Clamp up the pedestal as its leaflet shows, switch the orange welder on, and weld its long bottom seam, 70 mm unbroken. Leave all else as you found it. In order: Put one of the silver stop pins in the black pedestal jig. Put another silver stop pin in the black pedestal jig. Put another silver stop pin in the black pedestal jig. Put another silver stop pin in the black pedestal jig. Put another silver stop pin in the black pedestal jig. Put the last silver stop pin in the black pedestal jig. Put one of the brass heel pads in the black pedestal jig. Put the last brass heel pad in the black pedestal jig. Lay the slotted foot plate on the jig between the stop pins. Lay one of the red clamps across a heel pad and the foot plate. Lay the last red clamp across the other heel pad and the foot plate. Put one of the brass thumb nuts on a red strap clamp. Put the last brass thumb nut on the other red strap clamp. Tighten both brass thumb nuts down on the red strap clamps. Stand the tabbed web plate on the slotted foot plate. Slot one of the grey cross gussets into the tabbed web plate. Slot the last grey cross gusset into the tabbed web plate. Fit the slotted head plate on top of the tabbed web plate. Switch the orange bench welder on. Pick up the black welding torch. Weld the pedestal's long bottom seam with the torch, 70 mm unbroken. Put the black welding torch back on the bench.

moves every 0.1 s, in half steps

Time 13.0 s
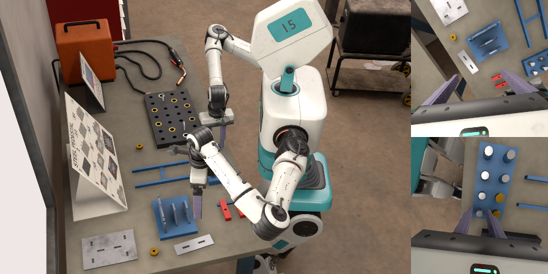C542 R520824592501600500403501476040e520739665 L504790491500600500508500600128e552751440

R500500500500500500470
hold
hold
hold
hold
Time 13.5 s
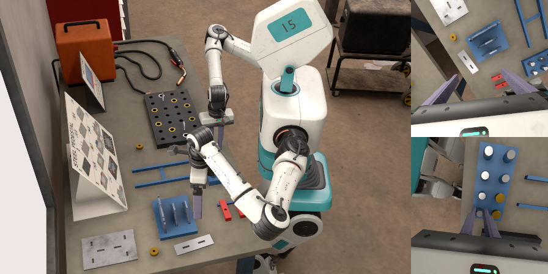C542 R520824592501600500403501476023e520739665 L504790491500600500508500600128e552751440

hold
R500494500
R500466502
R495436505
R474434514
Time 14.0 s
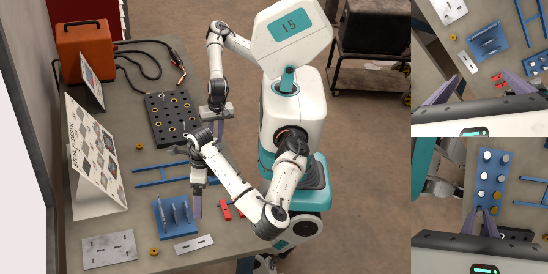C542 R519815593500600500403500476023e521735666 L504790491500600500508500600128e552751440

R451450527
R431472540
R420490548e514506530
R416498550
R416500548
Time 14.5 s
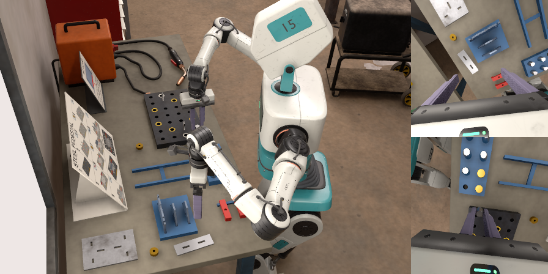C542 R499810605501600500403501476023e526736674 L504790491500600500508500600128e552751440

R416500548
R414500549
R414500549
R416500548
R418500548
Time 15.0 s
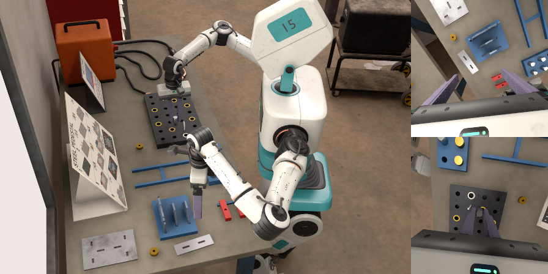C542 R476810619501600499403501476023e525740676 L504790491500600500508500600128e552751440

R418500548e490502483
R422504545
R433510538
R455526525
R475538512
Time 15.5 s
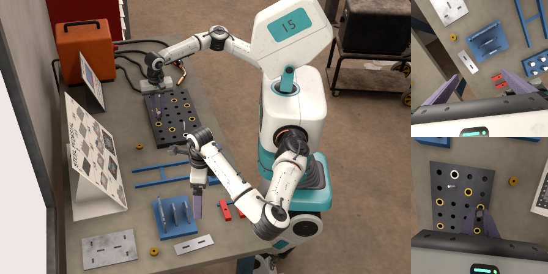C542 R459814629501600500403501476023e522743671 L504790491500600500508500600128e552751440

R490528503
hold
L500500500
hold
R500500500
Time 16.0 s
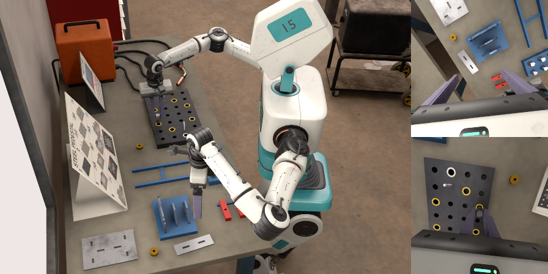C542 R459816629501600500403501476023e521745670 L504790491500600500508500600128e552751440

R502508500
R504516497500498500500
R504518497
R500518500
R502524502
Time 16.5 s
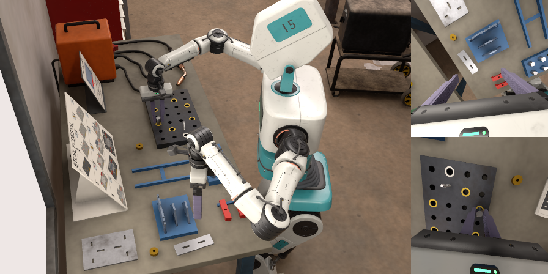C542 R459821629500600500403500475023e521746671 L504790491500600500508500600128e552751440

R502524500
R502514500
R502504500500500500500
hold
hold
